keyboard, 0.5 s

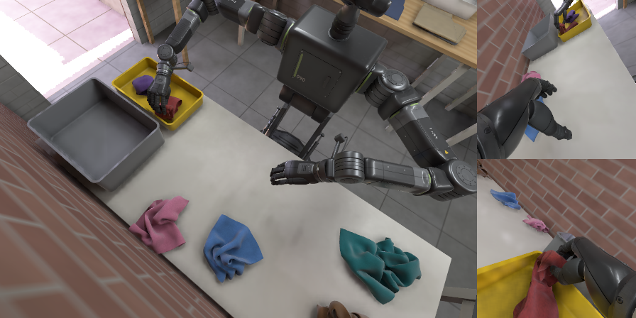R -259 813 599, -8 86 -51, -13 -52 -85, 3, tips 17 42 122, 23 60 126, 4 59 126, -13 53 122, -28 54 109. L 225 719 273, 0 100 0, 96 0 -27, 90, tips 15 6 124, 21 -100 125, 4 -100 125, -13 -99 122, -27 -99 105. Base. Camera 892, 6 90 42, 100 -7 0

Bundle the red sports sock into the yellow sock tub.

R> d1 f13 w10 e4 x2
